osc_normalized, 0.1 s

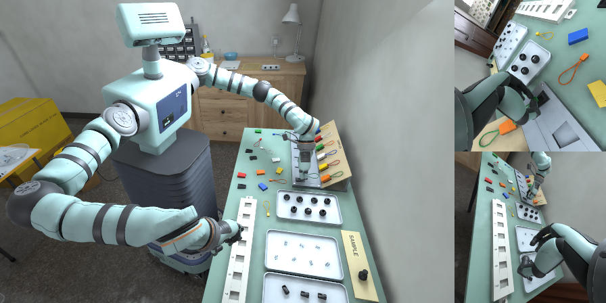R 502 -361 162, 1 0 -100, 50 87 1, 15, tips 14 20 91, 14 59 91, 5 36 62. L 612 77 36, 5 18 -98, -28 95 16, 0, tips 15 -29 91, 15 -46 92, 6 -36 59. Base. Camera 659 -618 688, -37 69 -62, 90 42 -6

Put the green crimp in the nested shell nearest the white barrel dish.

[0.000, 0.000, 0.000, 0.000, 0.000, 0.000, 0.63, 0.000, 0.000, 0.000, 0.000, 0.000, 0.000, 0.000, 0.000, 0.000, -0.005, -0.001, -0.021, -0.008, 0.008, 0.002, 0.99, 0.000, 0.000, 0.000, 0.000, 0.000, 0.000, 0.000, 0.000, 0.000, 0.000, 0.000, 0.000]
